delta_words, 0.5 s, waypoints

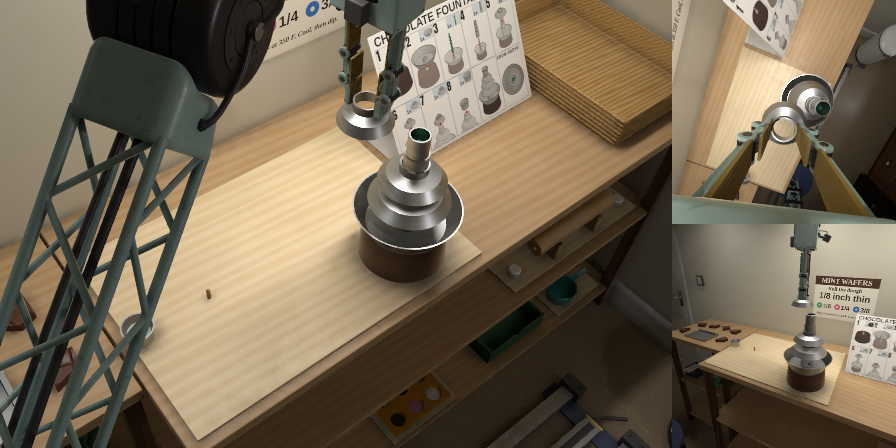R 82 800 946, -1 100 0, 79 1 -62, 46. Base. Camera 1187, 3 77 64, 100 -4 0

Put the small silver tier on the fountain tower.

R right 81 up 1 near 27 tipaway 0 close 10 B500500500
